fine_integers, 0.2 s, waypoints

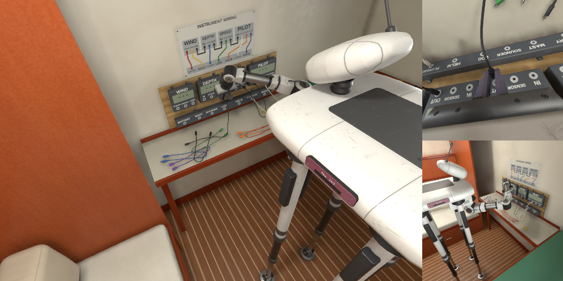R 842 58 993, 49 1 -87, -1 100 0, 11. Base. Camera -188 524 1705, 69 -24 -68, -42 -90 -11
84164,5837,99254,-144,26246,61,1123,0,0,0

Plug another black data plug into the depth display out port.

85255,5937,99449,-29,26159,29,0,15,-1,1
